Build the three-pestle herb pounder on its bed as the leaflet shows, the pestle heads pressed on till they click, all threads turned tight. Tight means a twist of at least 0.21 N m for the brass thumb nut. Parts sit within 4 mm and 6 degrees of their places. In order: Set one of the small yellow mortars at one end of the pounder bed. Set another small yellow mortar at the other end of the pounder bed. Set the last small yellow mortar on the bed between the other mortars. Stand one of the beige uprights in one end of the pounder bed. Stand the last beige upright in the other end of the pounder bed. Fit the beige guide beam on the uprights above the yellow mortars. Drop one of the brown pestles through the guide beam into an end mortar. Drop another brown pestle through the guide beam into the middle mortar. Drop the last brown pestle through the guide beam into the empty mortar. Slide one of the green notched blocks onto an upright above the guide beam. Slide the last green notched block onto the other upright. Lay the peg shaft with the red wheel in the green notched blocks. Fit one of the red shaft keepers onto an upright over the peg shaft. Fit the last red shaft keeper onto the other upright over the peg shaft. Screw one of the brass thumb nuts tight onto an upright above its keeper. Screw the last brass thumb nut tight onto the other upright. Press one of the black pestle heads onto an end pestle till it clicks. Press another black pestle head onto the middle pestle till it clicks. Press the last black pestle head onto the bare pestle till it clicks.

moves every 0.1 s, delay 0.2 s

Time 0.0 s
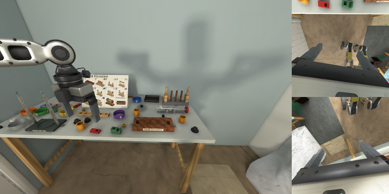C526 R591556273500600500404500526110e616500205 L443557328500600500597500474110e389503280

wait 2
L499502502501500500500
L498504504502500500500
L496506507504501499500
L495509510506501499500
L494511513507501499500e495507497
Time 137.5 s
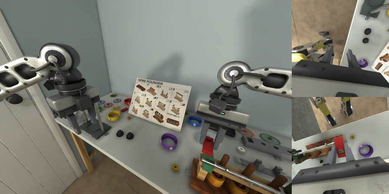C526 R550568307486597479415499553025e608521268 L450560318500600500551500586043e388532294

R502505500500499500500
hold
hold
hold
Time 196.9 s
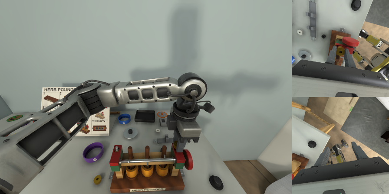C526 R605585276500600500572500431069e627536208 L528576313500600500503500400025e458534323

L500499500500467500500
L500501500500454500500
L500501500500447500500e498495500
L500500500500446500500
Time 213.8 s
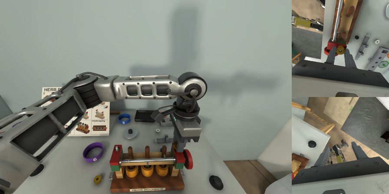C526 R605585276500600500572500431069e628536208 L528576312500600500506500600027e457528322

L500500500500551500500
L500499500500551500500
L500499500500547500500
L500499500500530500500
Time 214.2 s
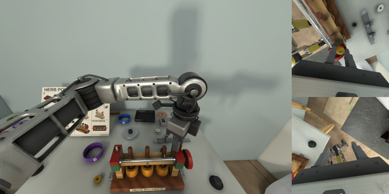C526 R605585276500600500572500431069e628536208 L528576312500600500573500569027e457530323

hold
hold
hold
L500499500500523500500
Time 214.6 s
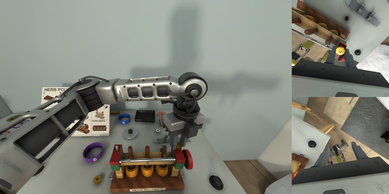C526 R605585276500600500572500431069e627536208 L528576313500600500595500531027e457531323

L500499500500541500500
L500500500500531500500
L500500500500512500500
hold
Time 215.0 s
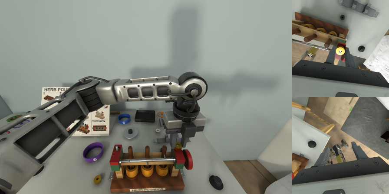C526 R605585276500600500572500431069e628536208 L528576313500600500600500502027e457532323

hold
hold
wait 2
L501501500
hold
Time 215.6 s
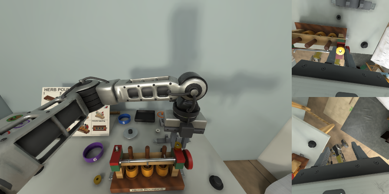C526 R605585276500600500572500431069e628536208 L528576313500600500600500491025e457532323

hold
L500501500500521500500
L500501500500540500500
L500501500500531500500
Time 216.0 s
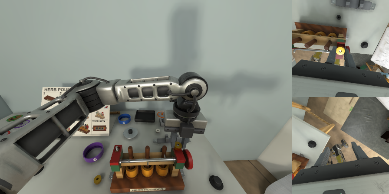C526 R605585276500600500572500431069e628536208 L528576313500600500599500488025e458532323

L500501500500513500500
hold
hold
L500501500500502500510
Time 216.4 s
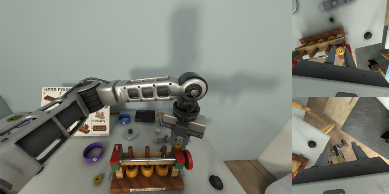C526 R605585276500600500572500431069e628536208 L528576313500600500590500456026e458533323

L500501500500502500508
L500501500500501500500
hold
L500498500
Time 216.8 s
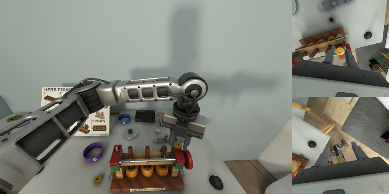C526 R605585276500600500572500431069e628536208 L528576313500600500589500454034e458533323

L499492501
L497485504500499500505
L490485513500496500500
L481490523500494500500e478488501
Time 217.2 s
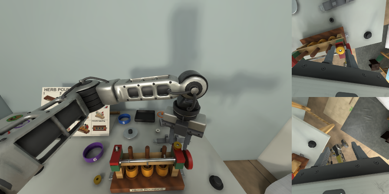C526 R605585276500600500572500431069e627536208 L527574313500600500589500454034e457532323

L471495532500491500500e468485500
L464499535500488500500e462491499
L458503534500486500500e458501498
L453507530500485500500
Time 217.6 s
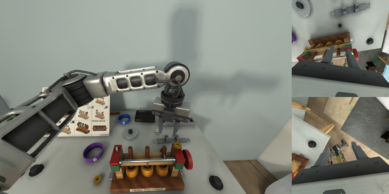C526 R605585276500600500572500431069e628535208 L518570324500600500594500465039e449527323

L450511523500484500500
L449513516500483500500
L448516506500482501500
L448519497500482501500
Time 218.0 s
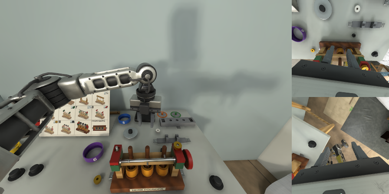C526 R605584276500600500572500431069e628536208 L498573335501600500599499487039e430529321

L451521488500482500500
L454522480500482500500
L458523473500483500500
L461525468499484501500
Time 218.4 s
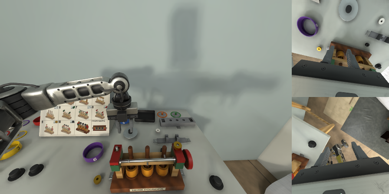C526 R605584276500600500572500431069e628536208 L476582333501600500599499514039e409534314

L466527464499484501500
L470529463500485500500
L475531464500487500500
L481533467499488500500
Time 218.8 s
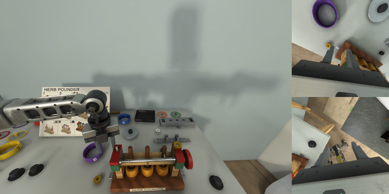C526 R605585276500600500572500431069e628536208 L460593319500600500593500538039e392539300

L488533477499491500500
L494530488500495500500
L498522495500498500500
L499513499
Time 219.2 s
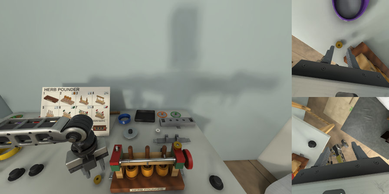C526 R605584276500600500572500431069e628536208 L452607307500600500586500552039e384542289

L500506500
L500502500
hold
hold
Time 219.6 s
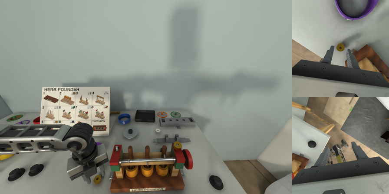C526 R605584276500600500572500431069e628536208 L452612306500600500585500553039e383544288

hold
L500506501
L500512501
L500512500
L500509500
L500506500
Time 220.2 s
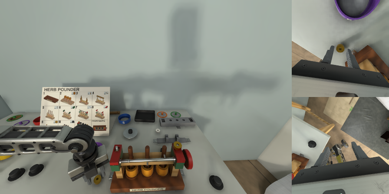C526 R605584276500600500572500431069e628536208 L452615306500600500585500553039e384545288

L501503500500500500461
L501502500
L500502500
hold
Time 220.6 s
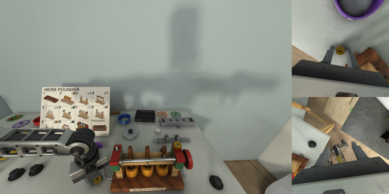C526 R605584276500600500572500431069e628536208 L452617306500600500585500553028e384546289

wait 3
L500491500
L500479500500498500500
L501465500500491500500
L502457500500483500500
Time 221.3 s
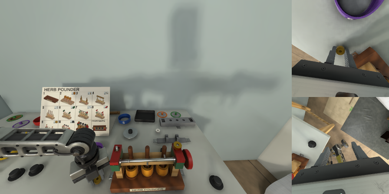C526 R605585276500600500572500431069e628536208 L452616306500600500585500553027e384545289

L504455501500475500500
L506458501500469501500
L509461502500467500500e507488512
L511464502500466500500e509487514
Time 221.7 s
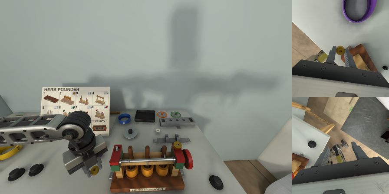C526 R605584276500600500572500431069e628536208 L453599307500600500570500571027e383541288

Re500498500 L513466503500466500500e512488517
L516468503500466500500e516490520
L519469504500468500500e519488522
L521470504500470500500e520486522
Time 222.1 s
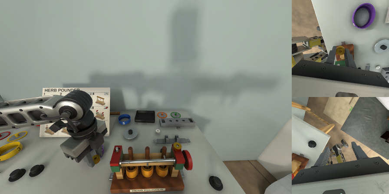C526 R605586276500600500572500431069e628536208 L458584307500600500528500596027e387537294

L521475503500475500500e521485520
L521482503500480500500
L515492503500487500500
L509499502500493500500
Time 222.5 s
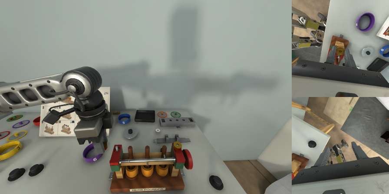C526 R605585276500600500572500431069e628536208 L466571309500600500484500599027e396530303

L504502501
L502501500500499500500
hold
hold
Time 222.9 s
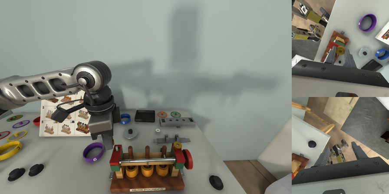C526 R605585276500600500572500431069e628536208 L471569310500600500472500596027e401529307

hold
L505502502
L510504504
L510507504
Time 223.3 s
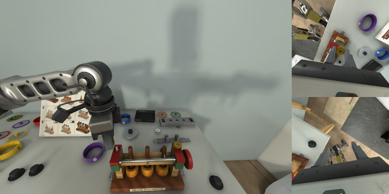C526 R605585276500600500572500431069e628536208 L471569310500600500471500596027e401529307

L507509502500500499500
L503509500
L501508500
L500507500
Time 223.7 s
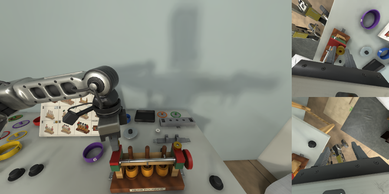C526 R605585276500600500572500431069e628536208 L475572311500600500471500596027e404530310

L500507500
L500505500
hold
hold
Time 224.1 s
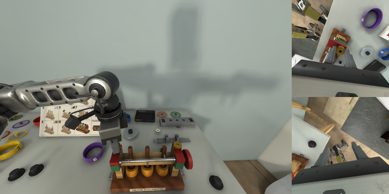C526 R605585276500600500572500431069e627536208 L475575311501600500471500596027e404531310

L500502500500522500500
L500502500500545500500
L500502500500554500500e502503501
L500502500500555500500
L500502500500555500500
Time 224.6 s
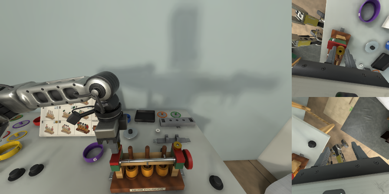C526 R605585276500600500572500431069e627536208 L475575311501600500502500600027e404532310

L500502500500556500500
L500502500500556500500e499502500
L500502500501555500500
L500502500501555500500
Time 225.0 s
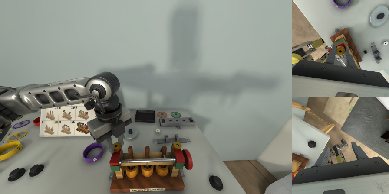C526 R605585276500600500572500431069e627536208 L475575311500600500574500567027e404534310

L500502500500555500500
L500502500500555500500
L500502500500556500500e499503500
L500502500500556500500
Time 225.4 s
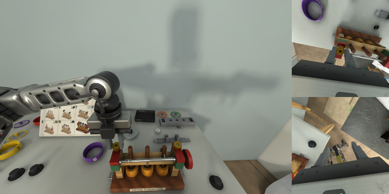C526 R605584276500600500572500431069e628536208 L475575311500600500600500493027e405535311

L500502500500555500500
L500502500500555500500
L500502500500552500500
L500502500500533500500
